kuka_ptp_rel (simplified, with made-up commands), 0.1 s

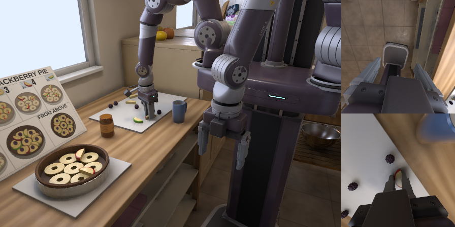R joints 83 18 75 76 -22 14 137, 76 -473 26, -9 2 -100, 31 95 -1, 21. L joints -33 20 39 98 0 22 33, 350 2 143, 0 0 -100, 0 -100 0, 94. Torso joints 780. Base. Camera 849 201 502, -74 -53 -42, -59 81 0

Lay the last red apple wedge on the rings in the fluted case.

R: PTP_REL {A1 0.20, A2 0.13, A3 -0.33, A4 0.33, A5 0.47, A6 -0.25, A7 -0.63}
R: GRIP(13.1)
